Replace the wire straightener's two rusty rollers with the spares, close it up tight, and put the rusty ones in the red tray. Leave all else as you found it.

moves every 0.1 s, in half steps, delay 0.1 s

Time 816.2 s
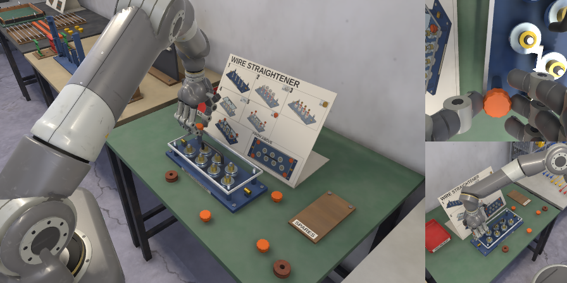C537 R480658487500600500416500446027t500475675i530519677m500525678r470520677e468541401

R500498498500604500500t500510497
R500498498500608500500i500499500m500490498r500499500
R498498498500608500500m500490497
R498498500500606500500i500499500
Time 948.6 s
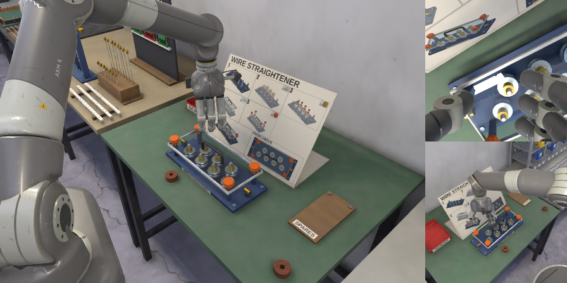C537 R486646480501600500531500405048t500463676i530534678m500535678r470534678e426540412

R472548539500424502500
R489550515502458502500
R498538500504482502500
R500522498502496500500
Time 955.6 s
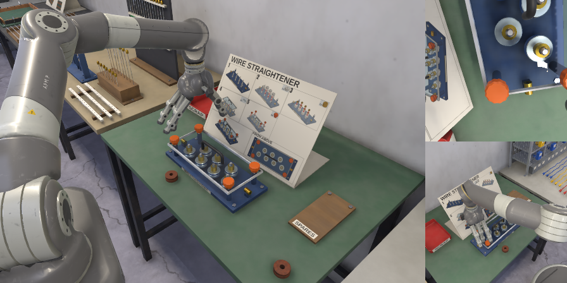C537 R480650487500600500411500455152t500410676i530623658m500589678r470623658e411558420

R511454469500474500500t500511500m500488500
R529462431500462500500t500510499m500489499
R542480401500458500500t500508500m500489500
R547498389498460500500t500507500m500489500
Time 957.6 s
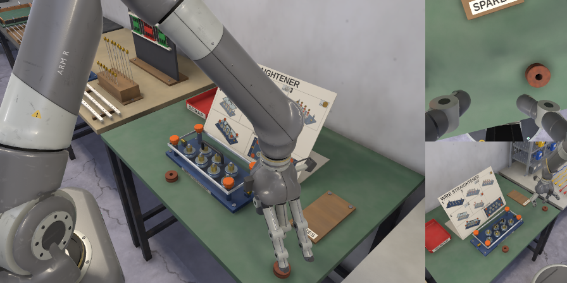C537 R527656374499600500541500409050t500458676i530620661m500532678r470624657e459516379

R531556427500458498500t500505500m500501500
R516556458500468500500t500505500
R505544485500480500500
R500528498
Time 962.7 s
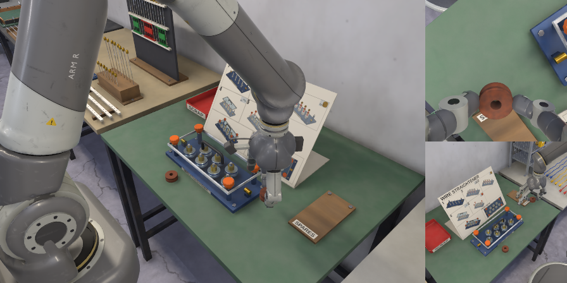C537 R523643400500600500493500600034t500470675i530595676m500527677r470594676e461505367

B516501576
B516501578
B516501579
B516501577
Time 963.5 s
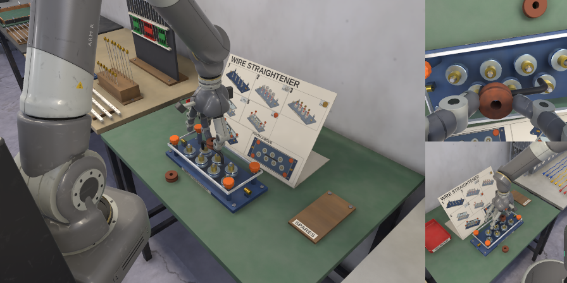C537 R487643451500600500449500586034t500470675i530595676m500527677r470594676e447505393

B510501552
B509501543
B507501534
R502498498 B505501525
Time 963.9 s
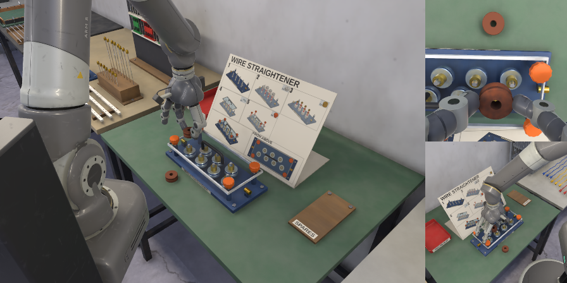C537 R471643463500600500437500578034t500470675i530595676m500527677r470594676e440505400

B503501515
R504498498
hold
hold
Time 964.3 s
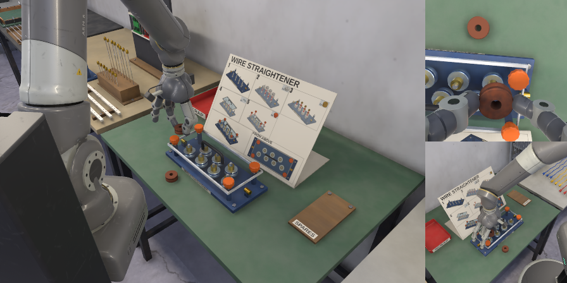C537 R468643466500600500434500575034t500470675i530595676m500527677r470594676e439505401

hold
R507496525 B500500500
R513494553502500498500
R522492582504500496500
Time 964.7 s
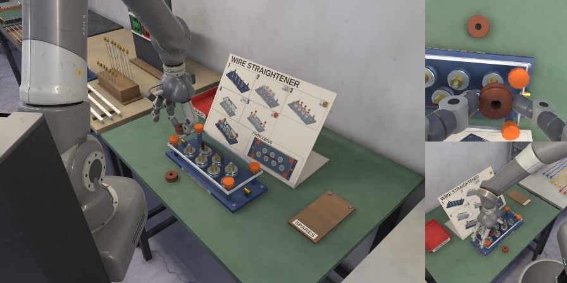C537 R469643469500600500434500575034t500470675i530595676m500527677r470594676e440507404

R526488602505500493500
R530486614505500493500
R530486616505502493500
R530486618508502495500
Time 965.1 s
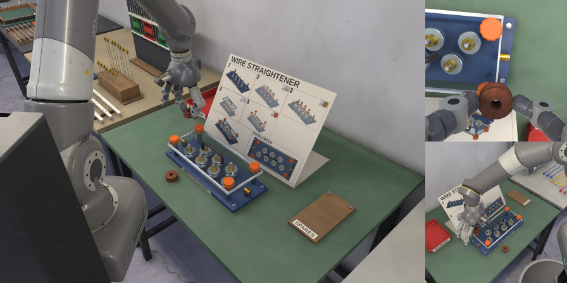C537 R474640492505600503434501575034t500470675i530595676m500527677r470594676e442515417

R530486616508500495500
R532486615507500493500
R532488617507500493500
R530488614507500493500
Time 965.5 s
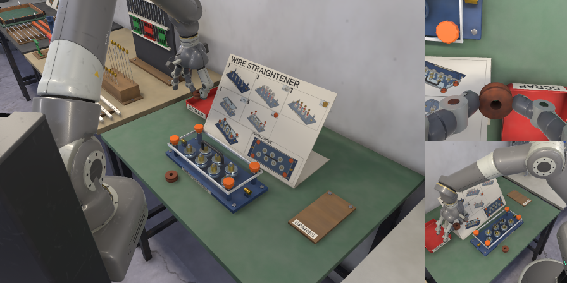C537 R481638518509599507435500576034t500470675i530595676m500527677r470594676e445528431

R529488610507500493500
R526500600507500493500
R525514592507500493500
R524534582507500493500
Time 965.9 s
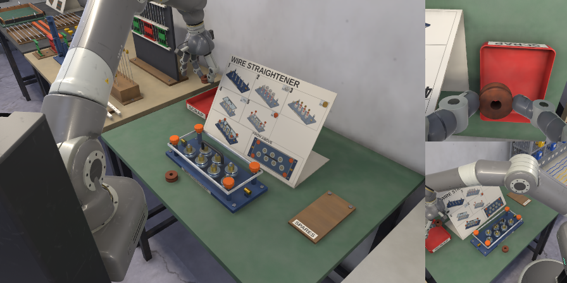C537 R487637541513599510435501576034t500470675i530595676m500527677r470594676e448548444

R519566564509500493500
R513588545509500493500
R506582523
R501566508504500496500
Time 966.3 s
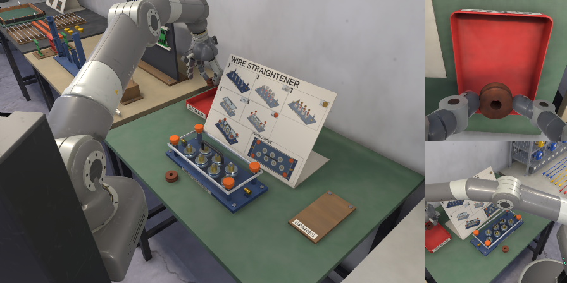C537 R490652553517598514436500576034t500470675i530595676m500527677r470594676e450566451

R500552500504500498500
R500538500
R502520500
hold
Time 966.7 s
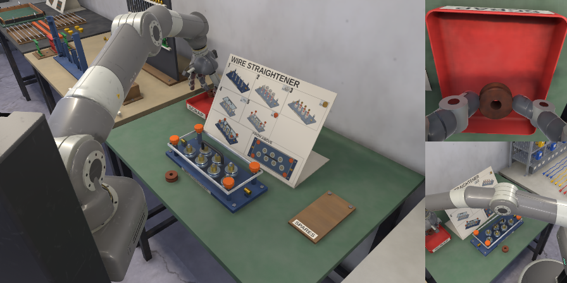C537 R490662554518597515436500577034t500470675i530595676m500527677r470594676e450569452

hold
hold
Rt500512496i500499500m500483495
R500504498
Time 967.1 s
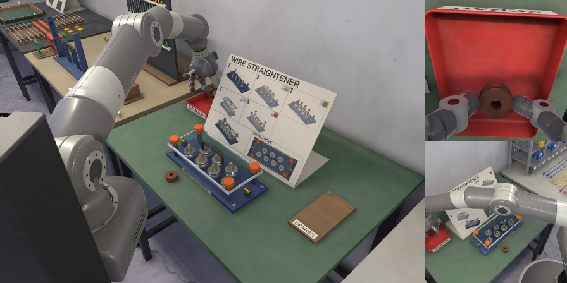C537 R490663554518597516436500576034t500470675i530595676m500527677r470594676e450569452

R500518498
R500532500
R500540500
R500534500
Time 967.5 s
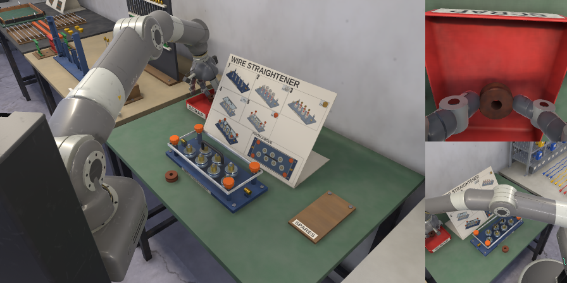C537 R490669554518597516436500577034t500470675i530594676m500528678r470594676e450572453

R500526500
R500514500
hold
R500500500
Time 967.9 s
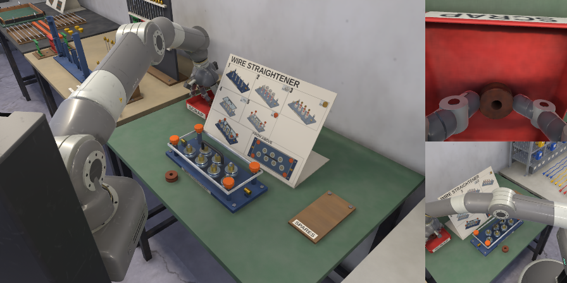C537 R490673554518597516436500576034t500470675i530594676m500528678r470594676e450574453

hold
hold
Rt500507498m500489497
Rt500501500m500498500
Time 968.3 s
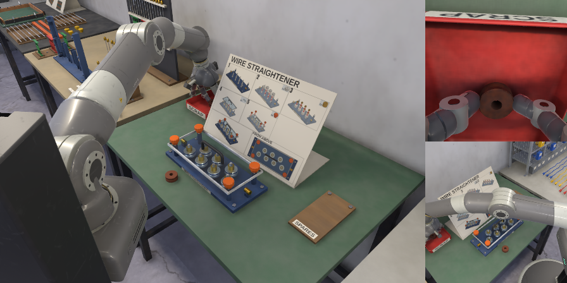C537 R491673554518597516436500576034t500470675i530594676m500528678r470594676e450574453

Rt500499500m500501500
Rt500497500m500502500
Rt500497500m500503500
Rm500502500
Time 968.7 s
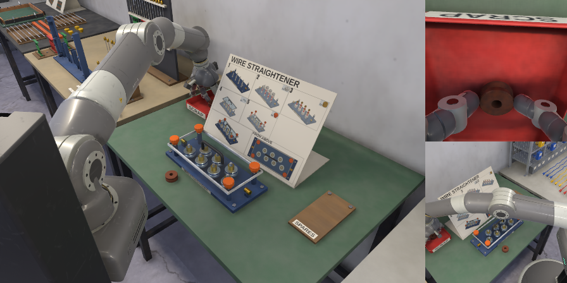C537 R490673554518597516436500576040t500467675i530594676m500531678r470594676e450574453

Rt500498500i500510495m500502500r500510495
Ri500517491r500520489
R500494500t500498500i500520488m500501500
R500474500i500516489m500501500r500519488
R500454500i500514489r500513491
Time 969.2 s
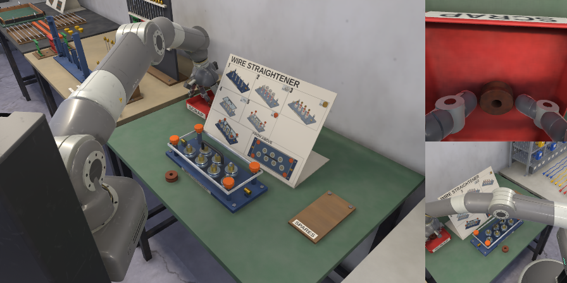C537 R490672554518597516436500576043t500466675i530611667m500532678r470612666e450573453

R500444498i500510492r500509493
R500436496498500500500
R497418492496498502500i500504497r500502498
R492406477494496505500e486440483
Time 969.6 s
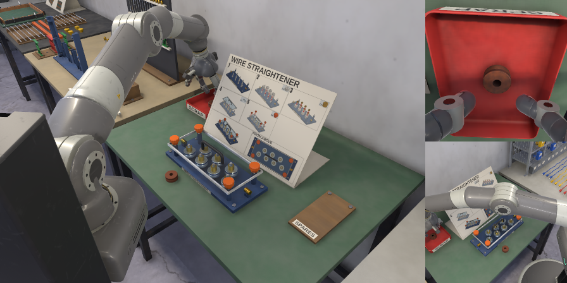C537 R490659553518597515435500576044t500465675i530623658m500533678r470623658e450564451

R487406449494496505500r500501499e477406468
R478424426494494505500
R473454412494494505500
R472482406492496505500
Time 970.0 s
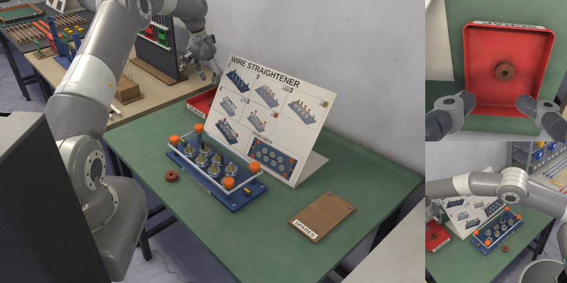C537 R487641541514598514432500573044t500465675i530625657m500533678r470625657e445541441

R470502399492498505500
R467512389492496505500
R464516383494496505500
R464516383494496505500
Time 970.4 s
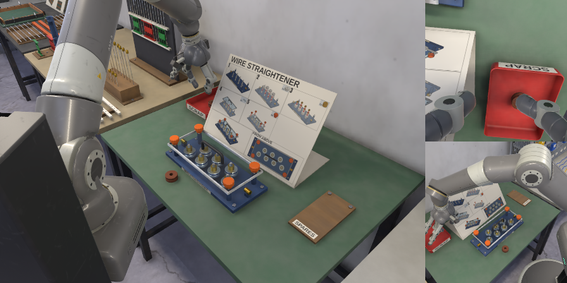C537 R480641518511599510430500571044t500465675i530625657m500533678r470625657e441524428

R464518383492496505500
R466518383492496505500
R466516383494496505500
R466516383494496505500
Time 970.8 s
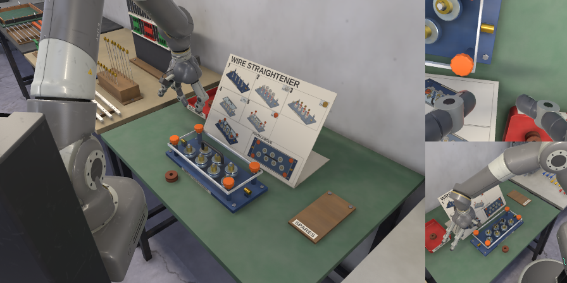C537 R472645492508599508427501569044t500465675i530625657m500533678r470625657e440512414

R464516383492496505500
R464518385492496505500
R466522387494496505500
R467530389494496505500
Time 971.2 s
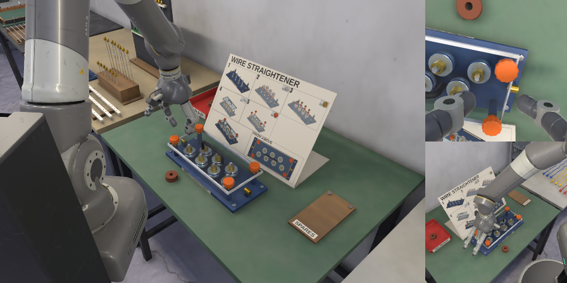C537 R465649467505600504425501566044t500465675i530625657m500533678r470625657e438505401

R472550404494496505500e499494490
R478572424495496507500e509512527
R485574455494496505500e519524546
R494560481496496502500e523528546
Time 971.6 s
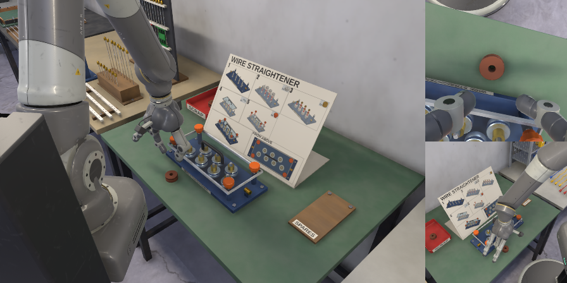C537 R459661447501600501423500564044t500465676i530625657m500533678r470625657e440507404

R499538494498498502500e516522535
R500522498e508512519
hold
R500502500
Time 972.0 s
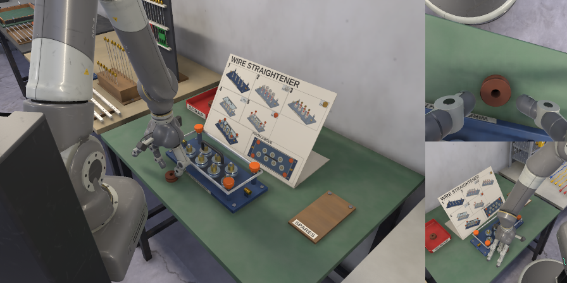C537 R458669446500600500422500563044t500465675i530625657m500533678r470625657e442510409

hold
hold
R500512500
R502524500
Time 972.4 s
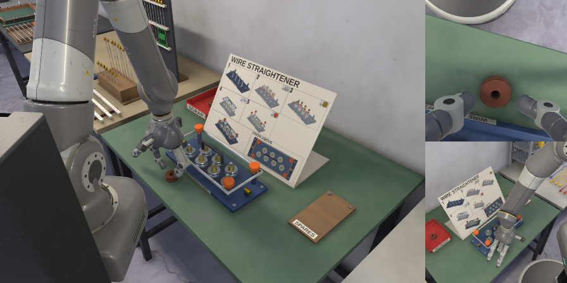C537 R458670446500600500422500563044t500465675i530625657m500533678r470625657e442510410

R502526500
R500522500
hold
R500504500500502500500
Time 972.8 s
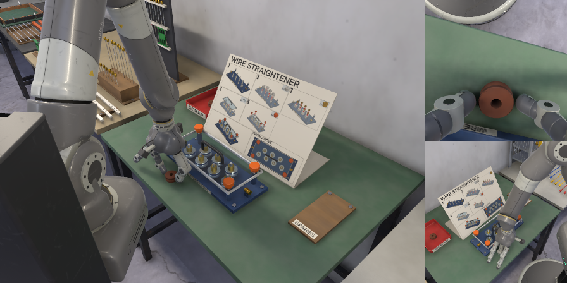C537 R459675446500600500422500563044t500465675i530625657m500533678r470625657e444513414

R500500500
hold
Rt500503500m500496500
Rt500504500m500495500
Rm500495500
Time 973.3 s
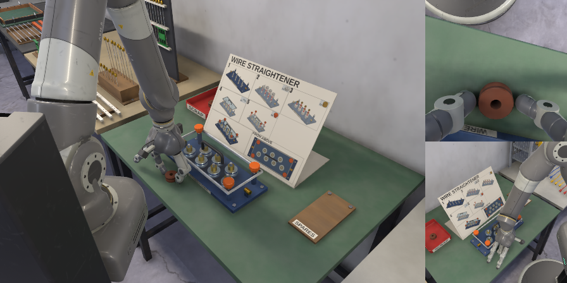C537 R459675446500600500423500563040t500467675i530625657m500530678r470625657e444513414

Rt500504500m500496500
Rt500504500m500497500
Rt500502500i500499501m500495499r500499501
Rt500506498i500493506m500488496r500495504
Rt500510497m500481494r500493506
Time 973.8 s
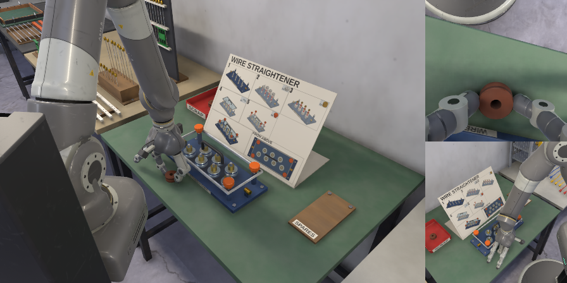C537 R459675446500600500423500563033t500470676i530623658m500527678r470623658e444513414

R500496500t500511497i500493506m500482494r500493506
R500474502t500512497i500492506m500481494r500492506
R500448504i500492506r500492506
R503422514502504498500i500492506r500492506
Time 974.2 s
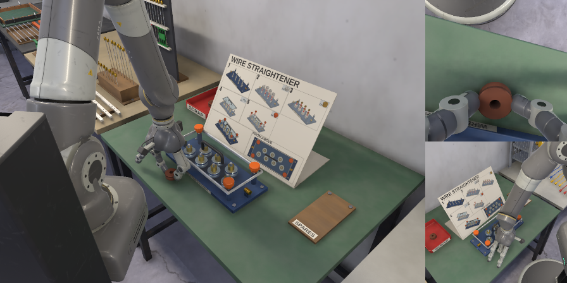C537 R459669446500600500423500563031t500470675i530614666m500525678r470614666e442510409

R507406529502506498500i500492505r500492505
R514410559500506498500i500492505r500492505
R520430582500506498500
R524458602500506498500i500493504r500494503
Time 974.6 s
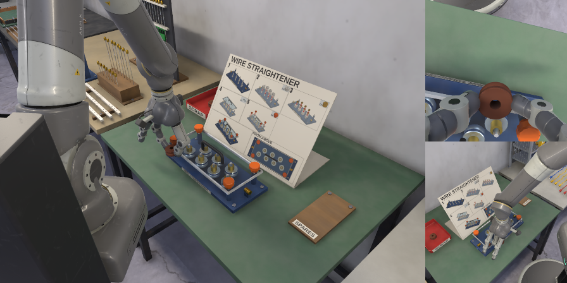C537 R461651458502600502426500567031t500471675i530605672m500525678r470605672e437505400

R527482612500506500500
R528498614502504500500m500482494r500495502
R528506614502504498500i500497501r500495502
R528506614502506498500r500495502
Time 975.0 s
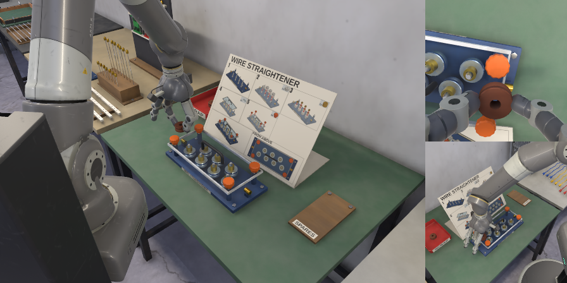C537 R467649483502600501428501570031t500471675i530599675m500525678r470599674e440513414

R528506614i500498501r500496502
R528508614504504498500i500497501
R528508614504504498500e507564568
R526506614504504500500e507572566
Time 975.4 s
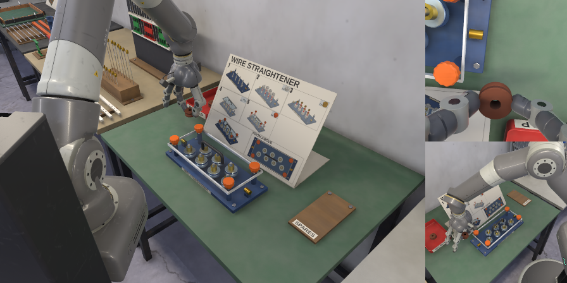C537 R473651508503600501431501572031t500471675i530596676m500525678r470595676e442527430

R525506612504504500500e512578561
R527508606504504498500
R526508598504504498500
R521514586504504498500
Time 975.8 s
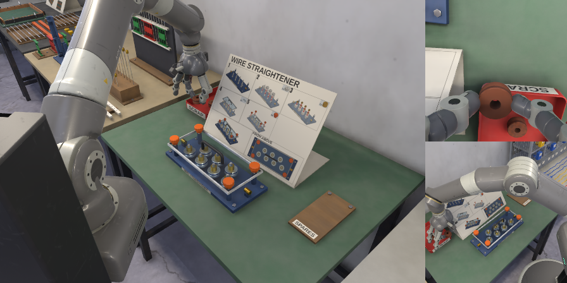C537 R479652531504600502433501575031t500471675i530595676m500525678r470595676e446546444

R520522574504504498500
R517530569
R513536549504502500500
R507544525504502500500
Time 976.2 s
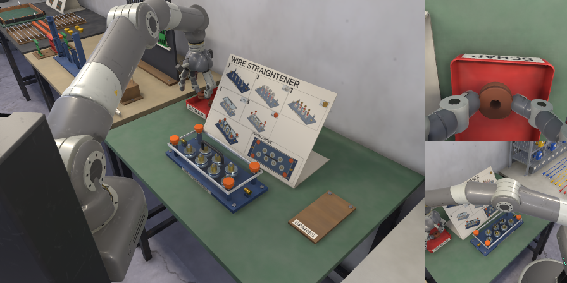C537 R482659546505600503435501576031t500471675i530595676m500525678r470595676e449567452

R503530510504502500500
R500512502
hold
hold
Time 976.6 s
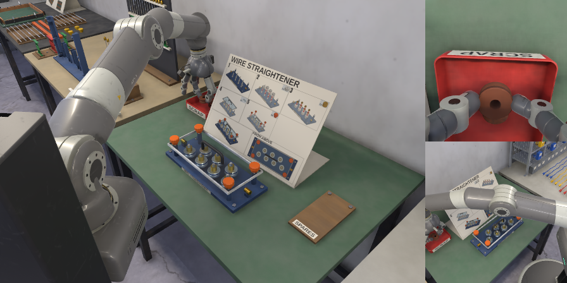C537 R482663547505600504436500577031t500471675i530595676m500525678r470595676e450570453

R500514500
R500532500
R500540500
R500536500
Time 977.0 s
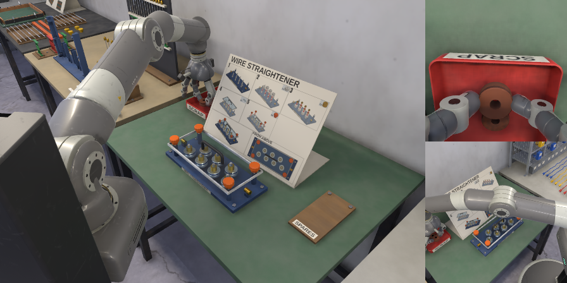C537 R482669547505600504436500577031t500471675i530595676m500525678r470595676e450573453

R500526500
R500520500
hold
R500500500
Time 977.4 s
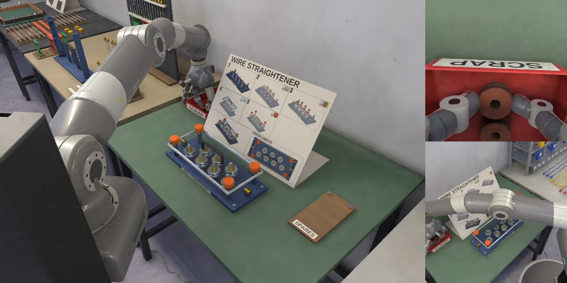C537 R482674547505600504436500577031t500471675i530595676m500525678r470595676e450576454

hold
hold
R500500500t500506498m500491497
Rt500501500m500499500
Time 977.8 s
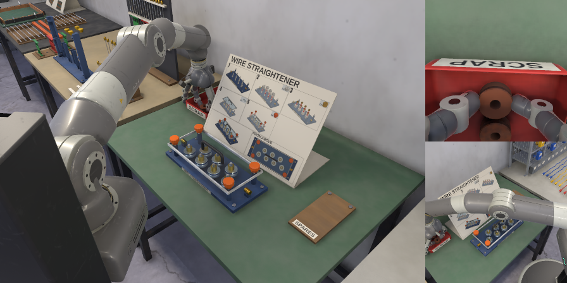C537 R482674547505600504436500577031t500471675i530595676m500526678r470595676e450576454

Rt500498500m500501500
Rt500497500m500502500
Rt500496500m500503500
Rt500492500i500508496m500509500r500509496
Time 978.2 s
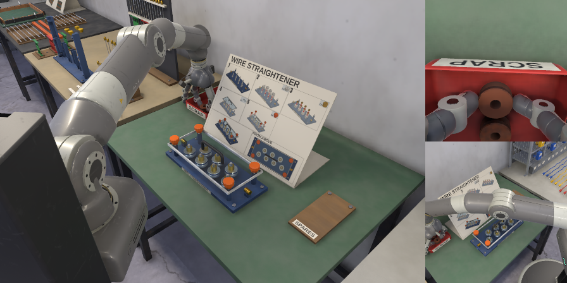C537 R482674547505600504436500577037t500468676i530595676m500528678r470595676e450576454

Ri500519490m500509500r500517491
Rt500495500i500520488r500517490
Ri500516489m500503500r500515490
Ri500510492r500513490
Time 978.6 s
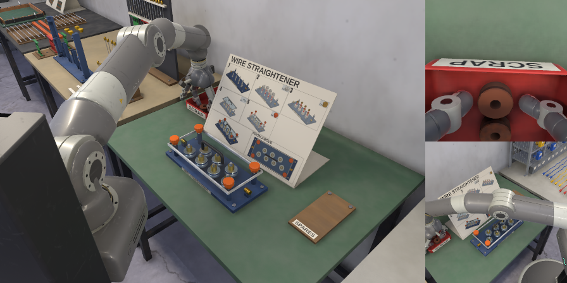C537 R482674547505600504436500577052t500461676i530614665m500537678r470612667e450576454

R500490500i500509492r500512491
R500470500i500507495
R500452500
R500444498
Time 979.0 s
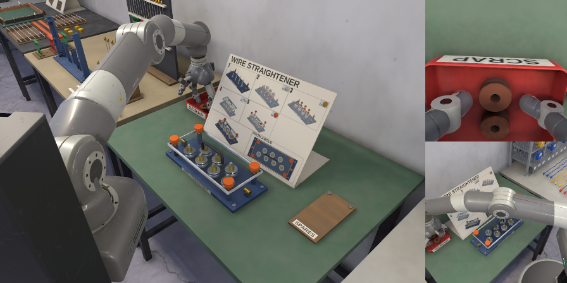C537 R482668547505600505436500577052t500461676i530624657m500537678r470624658e450572453

R493434495498500500500r500501499
R485416487496500502500
R467412473496500504500
R445424455496500504500
